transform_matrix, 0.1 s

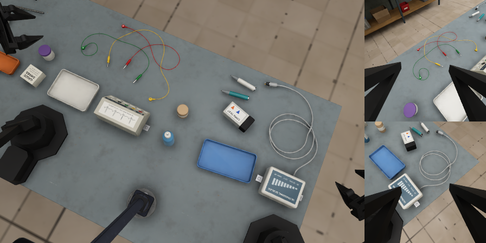R 305 -510 272, 34 48 -81, 81 -59 -1, 66. L 336 509 284, 65 -43 -62, -64 -75 -15, 66. Camera 45 -130 1106, 25 12 -96, 43 -90 0
right matrix: 0.482 0.808 0.339 0.305 0.653 -0.589 0.476 -0.510 0.584 -0.009 -0.811 0.272; gripper: 0.066
left matrix: 0.399 -0.643 0.654 0.336 -0.499 -0.750 -0.433 0.509 0.769 -0.154 -0.620 0.284; gripper: 0.066

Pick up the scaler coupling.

right matrix: 0.472 0.849 0.238 0.331 0.733 -0.528 0.428 -0.517 0.489 -0.028 -0.872 0.265
left matrix: 0.286 -0.710 0.644 0.359 -0.574 -0.665 -0.478 0.499 0.767 -0.233 -0.598 0.290
